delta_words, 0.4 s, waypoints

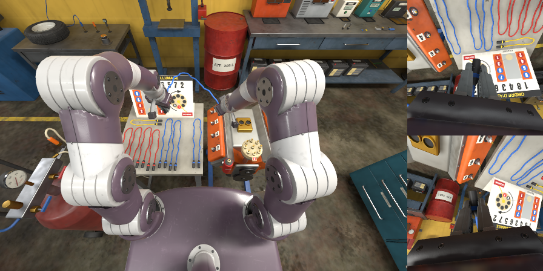R 86 574 529, -13 80 58, -85 21 -48, 14. L -178 531 493, 1 94 34, -95 -9 29, 15. Base. Head 0 57. Camera 1745, 0 84 54, 100 0 0

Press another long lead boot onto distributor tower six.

R left 39 down 71 away 41 tipaway 3 ccw 15 tipright 8 close 14 L left 18 down 28 away 20 tipaway 2 cw 6 tipleft 4 close 15 B500500500
